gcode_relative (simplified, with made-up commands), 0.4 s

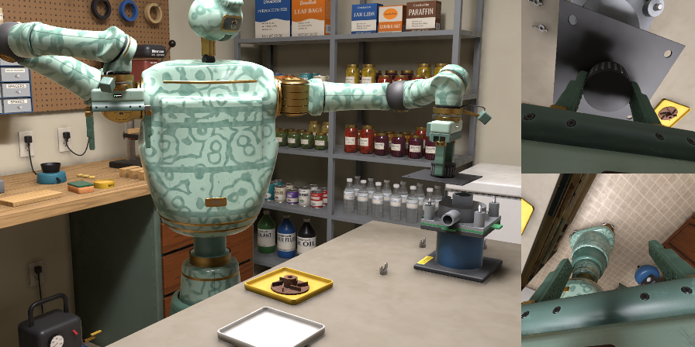R 362 -242 332, 0 0 -100, 0 -100 0, 110. L 405 530 249, -2 -2 -100, 70 -71 0, 58. Base. Camera 1687 -214 493, -96 21 -18, 22 98 0

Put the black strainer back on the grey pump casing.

T2 G91 G1 X20.4 Y35.3 Z-33.2 A-0.3 B-0.3 C0.9 S45.5
